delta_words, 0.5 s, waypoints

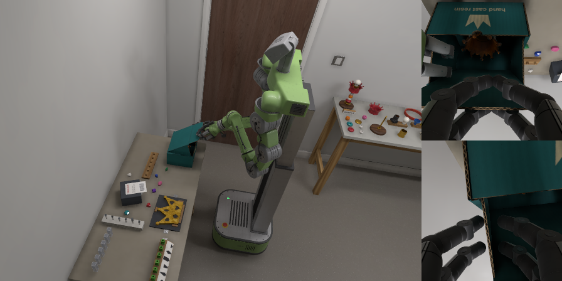R 1 1328 1466, -93 36 7, -11 -9 -99, 15, tips 18 -16 147, 18 15 146, -18 16 146, -18 -16 147. L 52 1244 1338, -73 68 10, -14 0 -99, 0, tips 19 7 146, 18 -6 146, -18 -6 146, -18 7 146. Base. Camera 2294, 6 69 72, 100 -9 0

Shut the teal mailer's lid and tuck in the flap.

R right 59 up 23 away 24 tipaway 1 tipright 5 open 28t500486500i500515500m500515500r500486500 L right 1t500498499i500504498m500504498r500496498 B500500500
